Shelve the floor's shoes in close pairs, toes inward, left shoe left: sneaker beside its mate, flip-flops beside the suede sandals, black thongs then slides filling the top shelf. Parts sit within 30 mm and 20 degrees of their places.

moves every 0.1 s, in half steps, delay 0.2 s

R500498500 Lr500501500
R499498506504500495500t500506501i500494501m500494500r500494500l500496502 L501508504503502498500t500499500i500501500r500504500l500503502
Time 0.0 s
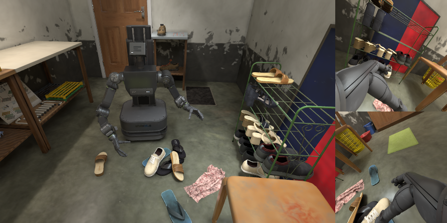C532 R430723487586549513489543411081t513490603i518589604m503590605r489590602l476588586e365701572 L553685528507539408400498492081t513510603i518411604m503411605r489410602l476412586e531708630

R500498513509502488500t500511501i500489501m500488500r500488500l500491504 L500524510508506494500t500488503i500506502m500504501
R500498523515504481500t500511501i500487501m500488500r500488500 L499548518514510489500t500498501i500502501m500503500l500501501
R500496530522506473500t500512500i500489500m500488500r500489500l500495503 L498570527519516485500t500499500i500501500m500503499l500501500e507478568
R500494536526506468500t500511500i500489500m500488500r500488500l501493502 L497584532524520482500t500503499m500501499e510470575
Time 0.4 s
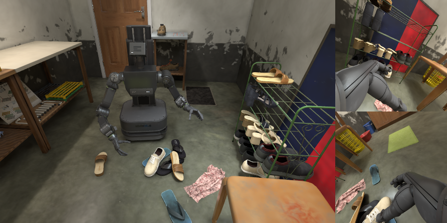C532 R430723489588545514490547412070t513498605i518580606m503581605r490581602l476581589e364701572 L553688529506541409400501494079t513505605i518414605m503412606r490414602l476415587e531708632

R498494537529506465500t500504500i500499500m500499500r500494500l501493502 L494590535527522479500e514464573
R498492537530508464500t501518498i500492499m500495499r500495500l500491501 L491590535528522478500e515464565
R497492535530508464500t500504500i500497500m500496500 L487588535530524480500i500497499e514464555
R497492535530508464500t499500500i500499500m500498500 L484584535530524480500e516466546
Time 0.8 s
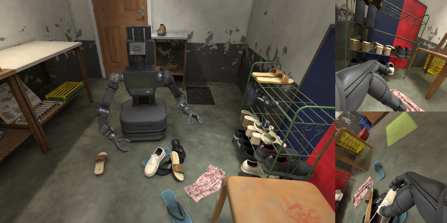C532 R430721495595526516497561421051t513508605i518571606m503572605r490570602l477573591e364704577 L552703534501554416401512506078t513507604i518417606m503414605r489414602l477418589e532703644

R494490535529506465500t500496500i500501500m500498500r500499500 L480580536529524482500e517466538
R493488533529508465500t500498500i500499500m500499500 L475576537529524482500e519468531
R492486532529508465500i500499500 L473572536531524484500
R488486530530508464500 L470566533529524485500
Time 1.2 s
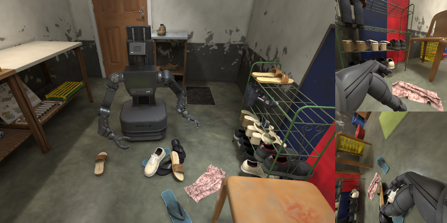C532 R429719501599502514508574433043t513512604i518568605m503568605r490568602l477568592e364706583 L549718541497568427405521523079t513507604i517417606m503414605r489414602l477418589e534697653

R486484528531508466500 L470558530529522488500
R485484527531508466500 L474548525523518490500
R484482525531508466500 L479536522519516492500
R482482522531508466500 L485524514
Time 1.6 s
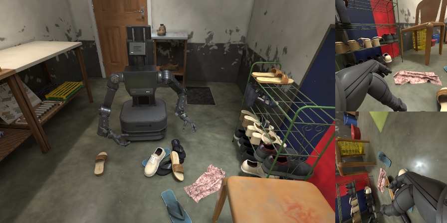C532 R427716506598479506521582448042t513512604i518567605m503567605r490567602l477568592e364708589 L544730547495580440411524540079t513507604i517417606m503414605r489414602l477418589e537693656

R480482520531506466500 L492510506506506498500
R479482519531506466500 L497502502
R478484520531508466500
R475482517531508468500e509508534
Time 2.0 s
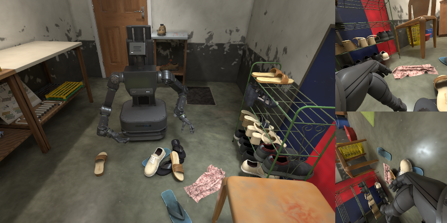C532 R424712509591459496536585463042t513512604i518567605m503567605r490567602l477568592e364710595 L541734549493584446415523547079t513507604i517417606m503414605r489414602l477418589e539691657

R474482515531508468500
R473484514533508467500
R473484514533508467500
R470486513533508467500
